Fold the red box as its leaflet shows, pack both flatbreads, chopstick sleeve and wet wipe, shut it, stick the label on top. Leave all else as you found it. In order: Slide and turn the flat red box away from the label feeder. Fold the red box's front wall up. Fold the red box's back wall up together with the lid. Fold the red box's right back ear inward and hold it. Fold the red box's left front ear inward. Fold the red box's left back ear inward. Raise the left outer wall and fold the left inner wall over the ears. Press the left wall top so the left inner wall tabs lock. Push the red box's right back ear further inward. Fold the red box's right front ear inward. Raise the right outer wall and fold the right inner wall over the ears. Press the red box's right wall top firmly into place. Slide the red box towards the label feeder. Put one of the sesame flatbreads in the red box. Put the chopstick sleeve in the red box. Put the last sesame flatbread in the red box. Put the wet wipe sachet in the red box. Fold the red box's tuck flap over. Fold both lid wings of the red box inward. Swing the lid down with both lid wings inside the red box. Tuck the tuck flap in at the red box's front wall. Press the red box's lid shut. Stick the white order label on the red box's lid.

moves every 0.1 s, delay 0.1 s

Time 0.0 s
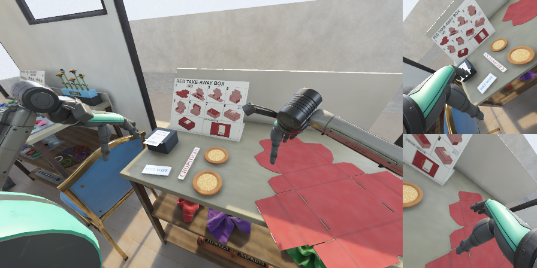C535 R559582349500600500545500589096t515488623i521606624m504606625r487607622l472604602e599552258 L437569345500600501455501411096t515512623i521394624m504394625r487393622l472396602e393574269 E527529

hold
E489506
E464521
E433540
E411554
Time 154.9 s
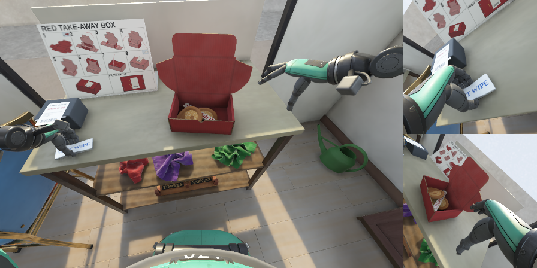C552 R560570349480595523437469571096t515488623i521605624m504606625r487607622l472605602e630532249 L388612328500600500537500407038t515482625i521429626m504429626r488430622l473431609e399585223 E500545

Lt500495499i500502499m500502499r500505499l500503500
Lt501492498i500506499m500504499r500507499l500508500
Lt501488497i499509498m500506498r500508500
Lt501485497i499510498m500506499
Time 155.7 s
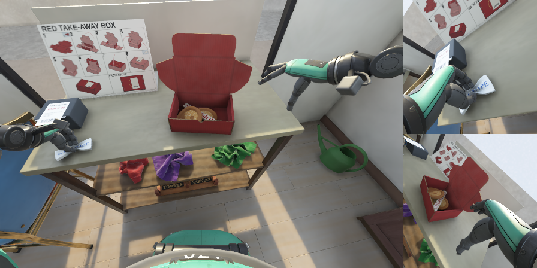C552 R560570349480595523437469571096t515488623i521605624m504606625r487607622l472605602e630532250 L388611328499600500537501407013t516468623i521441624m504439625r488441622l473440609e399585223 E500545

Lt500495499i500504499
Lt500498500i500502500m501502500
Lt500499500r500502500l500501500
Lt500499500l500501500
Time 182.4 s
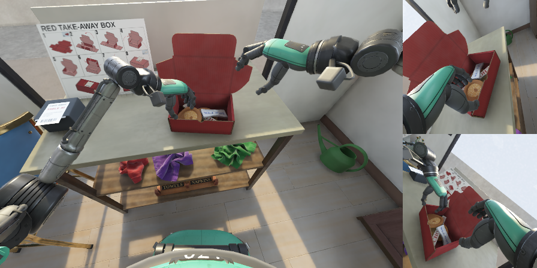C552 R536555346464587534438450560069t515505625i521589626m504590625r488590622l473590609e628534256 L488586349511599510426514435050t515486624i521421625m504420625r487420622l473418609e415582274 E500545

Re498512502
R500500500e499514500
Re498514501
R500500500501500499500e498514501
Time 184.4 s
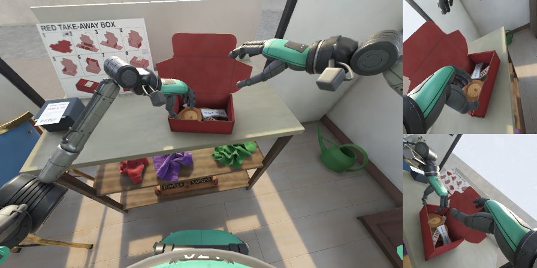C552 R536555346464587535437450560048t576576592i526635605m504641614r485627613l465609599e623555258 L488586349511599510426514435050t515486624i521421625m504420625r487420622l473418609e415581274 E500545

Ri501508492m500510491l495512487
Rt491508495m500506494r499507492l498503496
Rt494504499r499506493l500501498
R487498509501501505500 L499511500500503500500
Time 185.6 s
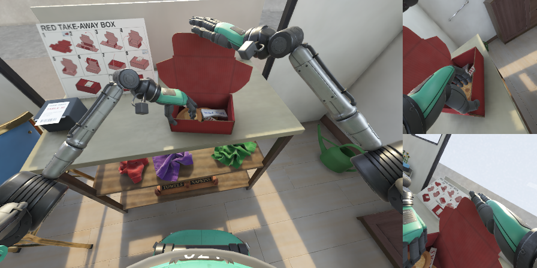C552 R506556373448578536450439561030t556604574i526643597m504654602r483645597l460623585e596568284 L488598349514599505407515467050t516486624i521421625m504420625r487420622l473418609e416581275 E500545

R501516482504501500500 Lt498500500
R499513477505500500500t499500500
R498515476505500499500t498501500
R498519478504500500500
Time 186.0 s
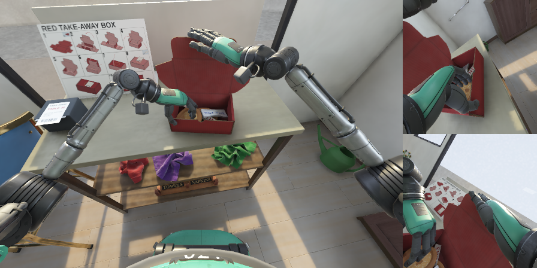C552 R506560365449575543449434555030t557603574i526643597m504654602r483645597l461625582e599573277 L488598350514599505407515467050t515486624i521421625m504420625r487420622l473418609e415581275 E500545

R499523481503500500500t499500500l499497503 Lt499500501
R499528487
R499533493l498494507
R500538498494500501500
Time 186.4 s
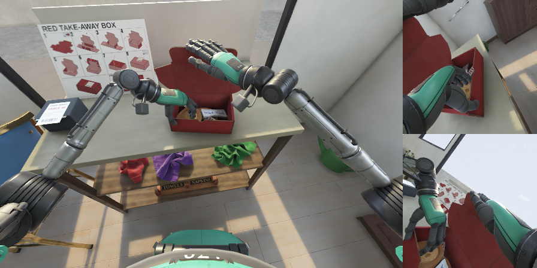C552 R506567358450572548449431551030t556604574i526643597m504654602r483645597l461626580e602577270 L488598350514599505407515467050t514486625i521421625m504420625r487420622l473418609e415581276 E500545

R500538501493500502500l498493509 Lt501500499
R500531501493500502500t499500500l499496505
R500528500493500501500
R500522500494500501500
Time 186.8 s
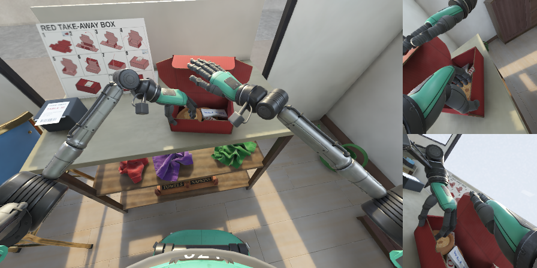C552 R505580357449575543450434556030t555604574i526643597m504654602r483645597l460624584e601580266 L488598349514599505407515467050t515486624i521421625m504420625r487420622l473418609e415581275 E500545

Rt500501500
R501506502t499501500
Rt500500501
hold
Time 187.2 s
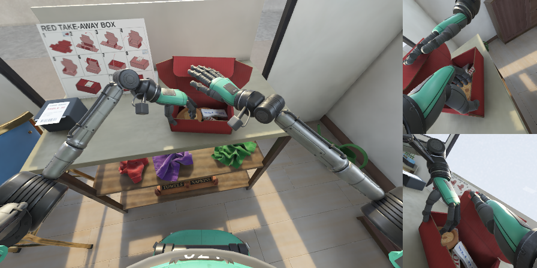C552 R505583357449575542450434557029t555604574i526643597m504654602r483645597l460624584e601580266 L488598350514599505407515467050t516486624i521421625m504420625r487420622l473418609e415581275 E500545

Lt499501500i500499500m500499500r500499500l500499500
R502492498498499500500t501500500 Li500498500m500498500r500498500l500498500
R505476493l499496504
R512461489497499500500t501500499 Lt500501500
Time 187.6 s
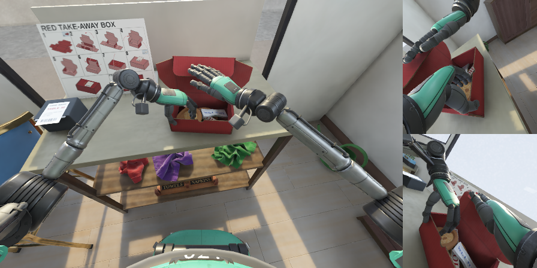C552 R506578356448575541450435557030t557603575i526643597m504654602r483645597l460622587e603579266 L488598349514599505407515467052t515487624i521419625m504419625r487419622l473416609e415581275 E500545

R518451488495499500500l499497502
R531457486495500501500t499500500l500500499 L502497499500491500500t500506500i500494500m500495500r500494500l500494500
R545473483496501501500l501503497 L503494498500477500500t500512500i500489500m500489500r500489500l500492499
R547486486493503505500l501503498 L502482498498472499500t500516500i500485500m500485500r500485500l500490497
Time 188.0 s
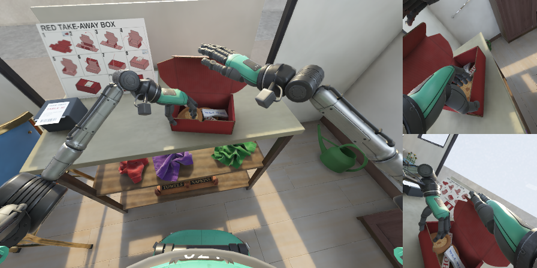C552 R519562350448577536450438561030t556604574i526643597m504654602r483645597l460621587e615568262 L488597349513599507413514452065t515493624i521413625m504413625r487412622l473410609e414582272 E500545

R541490495487508511500l500502498 L498463501496476496500t500513500i500489500m500488500r500488500l500491496
R531493503481512514500 L492459506492479492500i500493500l499493497
R521494508479513515500 L488469510488480488500l499494497
R515495510480513516500 L486479512485481485500l499496498
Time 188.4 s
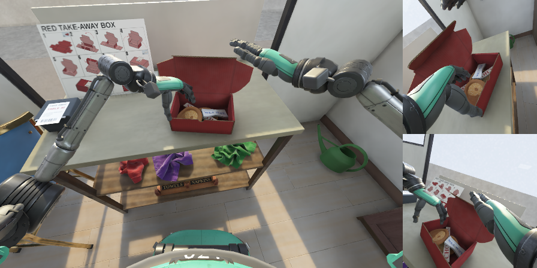C552 R533558349438574526472448581030t555604574i526643597m504654602r483645597l460622585e621562255 L485582351522597501436516425090t515506624i521401625m504401625r487401622l473404607e414581274 E500545

R513494510480513516500 L485484512485481484500
R512494509480513515500 L484486511485482484500
R512494509480513515500 L485486511486482484500
R512495509480513516500 L485486511486481484500
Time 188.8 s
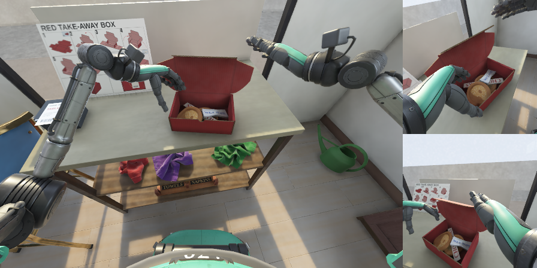C552 R538555353426564518499472596030t556604574i526643597m504654602r483645597l460623585e620563256 L480575356547588490463509408090t515506624i521401625m504401625r487401622l473403606e415581275 E500545

R512495509480513516500 L485487511485481484500
R512495509480513515500 L485487510485482483500
R511495509480513515500 L485486510486482483500
R511495509480514516500 L485487510486481484500
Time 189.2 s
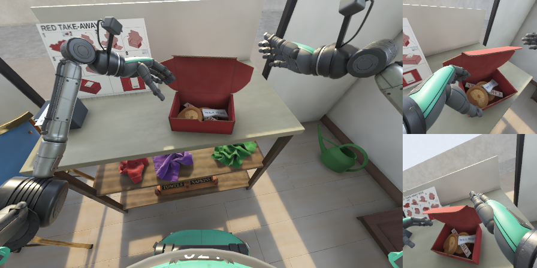C552 R543553357415551516521504598030t556604574i526643597m504654602r483645597l460623585e619564258 L474569360571570488490494401090t515506624i521401625m504401625r487401622l473403606e417582274 E500545

R511496509480514516500 L486487509486481484500
R511497512480513516500 L486487509485482484500
R510499515480513516500 L486487509485482484500e508503501
R506507526484511513500 L486487511486482484500
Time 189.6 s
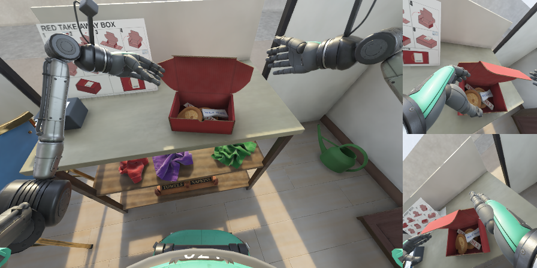C552 R547551362408534521534540585030t556604574i526643597m504654602r483645597l460623585e617564262 L468562365587549497513471405090t515506624i521401625m504401625r487401622l473403606e419583274 E500545

R501517539490507508500 L487487514486481484500
R497518534495504504500 L489489526488484486500
R498509517 L493492541491489490500
R500502504 L498495536495494494500
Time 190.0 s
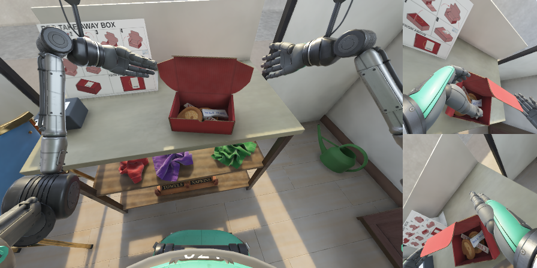C552 R547557375407529524536551578030t556604574i526643597m504654602r483645597l460623585e610567270 L464558376595531511525451417090t515506624i521401625m504401625r487401622l473403606e423580280 E500545

L500497517
R500499498500500500500 L501499503500499500500
Lm501499500
hold
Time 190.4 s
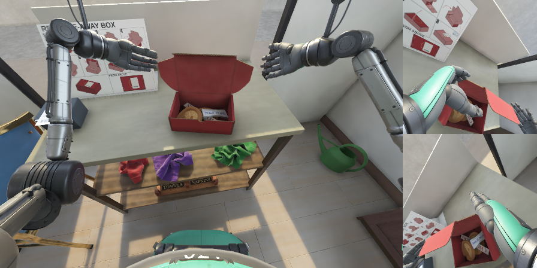C552 R547557375407529524536551578030t556604574i526643597m504654602r483645597l460623585e610567271 L464557381595529512526449418090t515506624i521401625m504401625r487401622l473403606e424578283 E500545

hold
L500500500
R501500500
hold
hold
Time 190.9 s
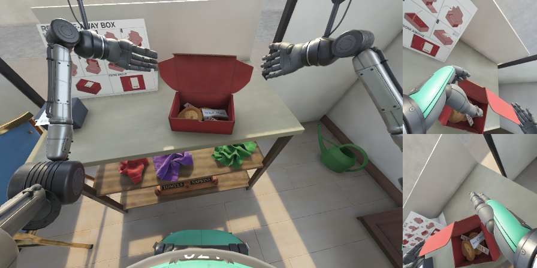C552 R547557375407529524536551578030t556604574i526643597m504654602r483645597l460623585e610567270 L464557381595529513526449418090t515506624i521401625m505401625r487401622l473403606e424578283 E500545

hold
Lt507496501i500496499m499499500
Lt536474500i501486495m499489500r500495499
Lt556446486i503473487m500475497r499485496l496491496
Lt547424466i505467479m500463489r497470488l492483489
Lt509420454i504472478m501466483r496465481l489478483
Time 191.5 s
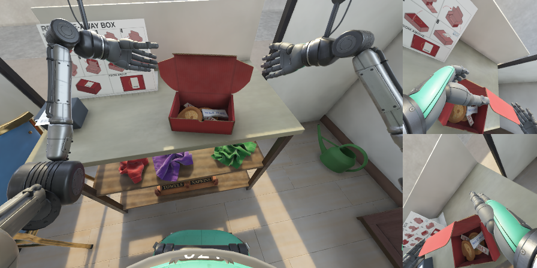C552 R547557375407529524536551578030t556604574i526643597m504654602r483645597l460623585e610567270 L464557381595529513526449418073t566468618i523379616m504381624r486389619l471399604e424578283 E500545

Lt483443464m500475482r497474482l491483485
Lt478471483i501493493m500486488r498487489
Lt489491495r499494494
Lt495497499m500497497l499497497
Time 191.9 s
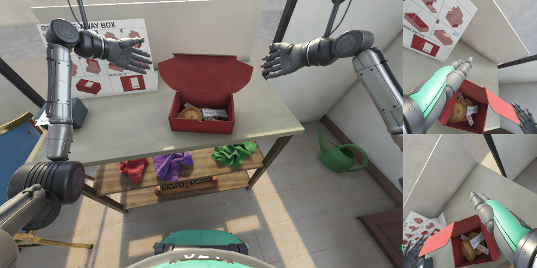C552 R547557375407529524536551578030t556604574i526643597m504654602r483645597l460623585e610567270 L464557381595529513526449418030t559398575i527357597m504348604r483357599l461380589e424578283 E500545

R493500506500501500500 L507501505r500499499l500500499
R482502514500502500500 L518504514500501500500l500499499
R473503516500502500500 L526505516t501500500l500498497
R470503512500502500500 L530505511500501500500
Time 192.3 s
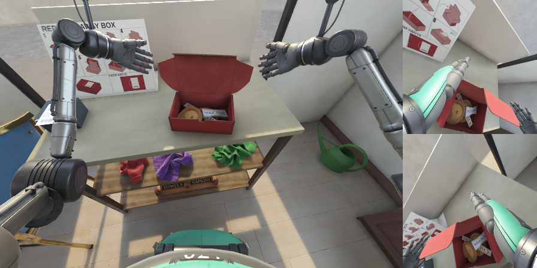C552 R542558379408529526538551577030t556604574i526643597m504654602r483645597l460623585e605568276 L469558385595529511525449418030t556396575i527356597m504346602r482355597l460378587e428577286 E500545

R475501501500504500500 L524502499500498500500l500499498
R484499489500506500500 L514500487500495500500t499499500
R488498482500508500500 L509499480500493500500t500500499l499498497
R487499482500508500500l501499501 L510499479500492500500
